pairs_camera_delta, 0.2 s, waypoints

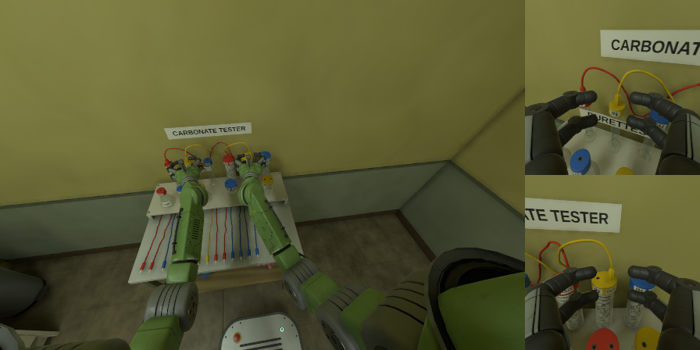R -59 -84 821, -8 -62 78, 99 -12 0, 39, tips 18 -27 131, 18 27 130, -18 28 131, -18 -28 130. L -353 -56 793, -45 -54 71, 89 -33 31, 40, tips 18 29 131, 18 -27 130, -18 -28 130, -18 28 130. Base. Camera 826, 0 -69 -73

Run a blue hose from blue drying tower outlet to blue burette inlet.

R: position x=+10 y=+113 z=-11 rotation rx=-18.9 ry=-1.8 rz=+2.2 grip=-1 thumb thumb_x=+0 thumb_y=+0 thumb_z=-1 middle middle_x=+0 middle_y=+0 middle_z=+0 ring ring_x=+0 ring_y=+0 ring_z=+0 | L: position x=+20 y=+114 z=-11 rotation rx=-16.3 ry=+7.4 rz=-3.1 grip=-1 thumb thumb_x=+0 thumb_y=-1 thumb_z=+0 index index_x=+0 index_y=+0 index_z=+0 middle middle_x=+0 middle_y=+0 middle_z=+0 ring ring_x=+0 ring_y=+0 ring_z=+0 | base forward=-1 left=+0 turn_left=+0.0
